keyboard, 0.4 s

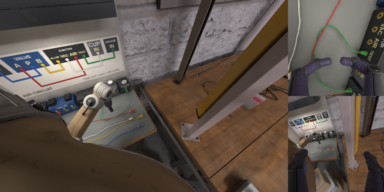R 331 127 12, -49 44 76, 87 27 41, 126, tips 0 -74 146, 0 74 147. L -257 571 367, -25 95 21, -67 -32 67, 17, tips 0 17 130, 0 -16 131. Base. Head 27 51. Camera 671, 0 78 63, 100 0 0

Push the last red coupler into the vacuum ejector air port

L> d72 f12 w12 e15 l5
